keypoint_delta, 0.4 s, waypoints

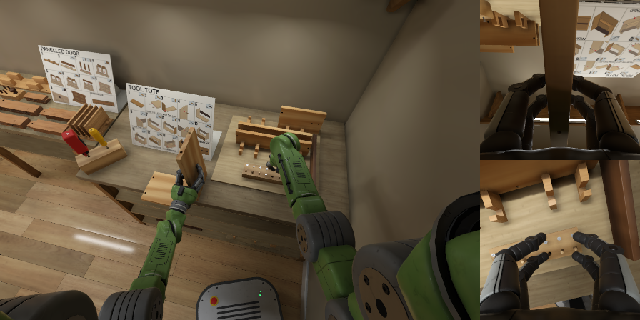R 176 791 487, 14 95 27, 90 -1 -43, 41, tips 18 -28 147, 18 28 146, -18 28 146, -18 -28 147. L -178 728 446, 22 0 98, -98 0 22, 9, tips 19 12 146, 18 -13 146, -18 -12 146, -18 13 146. Base. Camera 1668, 0 83 56, 100 0 0

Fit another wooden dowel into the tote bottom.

R502506498498499505504500497t500500500i500500500m500500500r500500500 L500502499508500498491500502t500468480i499548460m499548458r499455466 B500500500
